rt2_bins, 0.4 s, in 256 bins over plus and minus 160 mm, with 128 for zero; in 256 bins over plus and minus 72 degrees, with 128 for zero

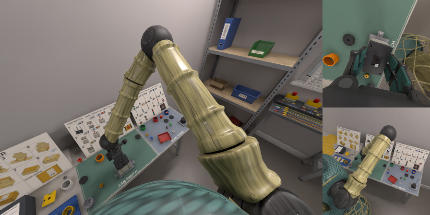R 489 107 130, -1 0 -100, -93 -36 1, 55. Base. Camera 129 -31 838, 70 -27 -66, -36 -93 0

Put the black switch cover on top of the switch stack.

0 128 128 119 128 128 128 155 128 128 128
